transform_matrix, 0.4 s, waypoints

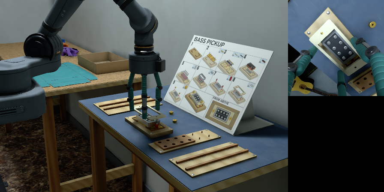R 466 -141 65, 1 1 -100, 100 2 1, 87. Base. Camera -88 -1172 493, 45 84 -31, 88 -47 -1
matrix: -0.022 1.000 0.007 0.466 1.000 0.022 0.008 -0.141 0.007 0.008 -1.000 0.065; gripper: 0.087
base: 0.000 0.000 0.000

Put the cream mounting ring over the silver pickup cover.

matrix: -0.021 1.000 0.000 0.466 1.000 0.021 0.001 -0.142 0.001 0.000 -1.000 0.059; gripper: 0.084
